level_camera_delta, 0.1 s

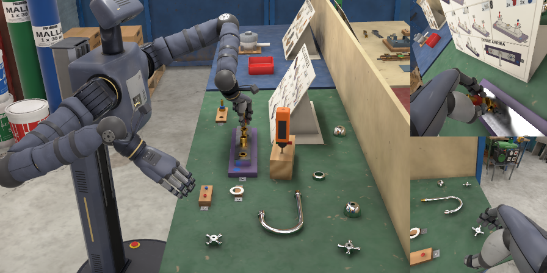R -107 665 1124, 32 86 39, 77 0 -64, 70, tips 15 4 125, 21 89 125, 4 89 125, -13 89 121, -27 90 109. L 105 759 1683, 1 100 -2, -50 -1 -86, 13, tips 15 -34 124, 24 -58 125, 6 -67 125, -10 -43 55, -22 -41 51. Base. Camera 838, -2 43 90, 100 6 0

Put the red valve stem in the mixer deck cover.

R500500500500500500501t500500500i500500500m500500500l500501500 L500499500496500496487t501485495i499506498m500508497r500500500l500500500 B500500500
